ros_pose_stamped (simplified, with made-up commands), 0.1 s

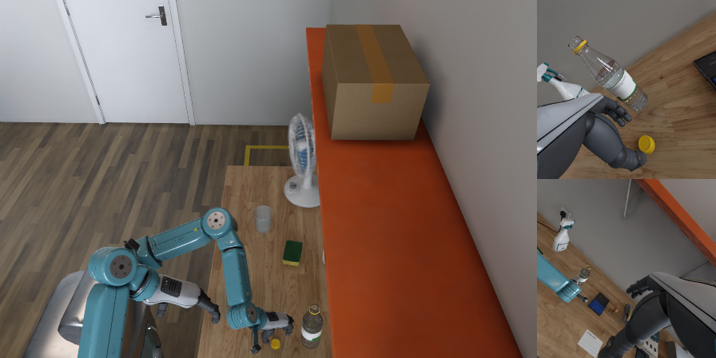R 341 -64 511, 0 0 -100, 100 0 0, 96, tips 15 -12 123, 21 106 124, 4 106 125. L 534 113 59, 0 0 -100, -87 -50 0, 57, tips 15 -11 124, 24 -82 125, 6 -83 125. Camera 532 -504 1324, -3 73 -68, 100 3 -1
right_pose: {position: {x: 0.3407, y: -0.0639, z: 0.5105}, orientation: {x: 0.707, y: 0.707, z: 0.002, w: 0.000}}
right_gripper: {position: 0.0960}
right_thumb: {thumb_x: 0.0150, thumb_y: -0.0120, thumb_z: 0.1231}
right_index: {index_x: 0.0212, index_y: 0.1056, index_z: 0.1243}
right_middle: {middle_x: 0.0040, middle_y: 0.1063, middle_z: 0.1253}
left_pose: {position: {x: 0.5336, y: 0.1130, z: 0.0588}, orientation: {x: -0.865, y: 0.501, z: -0.001, w: 0.001}}
left_gripper: {position: 0.0567}
left_thumb: {thumb_x: 0.0154, thumb_y: -0.0106, thumb_z: 0.1244}
left_index: {index_x: 0.0239, index_y: -0.0816, index_z: 0.1254}
left_middle: {middle_x: 0.0059, middle_y: -0.0830, middle_z: 0.1254}

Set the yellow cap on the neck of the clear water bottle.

right_pose: {position: {x: 0.3406, y: -0.0638, z: 0.5105}, orientation: {x: 0.707, y: 0.707, z: 0.002, w: 0.000}}
left_pose: {position: {x: 0.5344, y: 0.1129, z: 0.0453}, orientation: {x: -0.865, y: 0.501, z: -0.001, w: 0.000}}
left_gripper: {position: 0.0530}
left_thumb: {thumb_x: 0.0154, thumb_y: -0.0137, thumb_z: 0.1244}
left_index: {index_x: 0.0239, index_y: -0.0793, index_z: 0.1254}
left_middle: {middle_x: 0.0060, middle_y: -0.0810, middle_z: 0.1253}
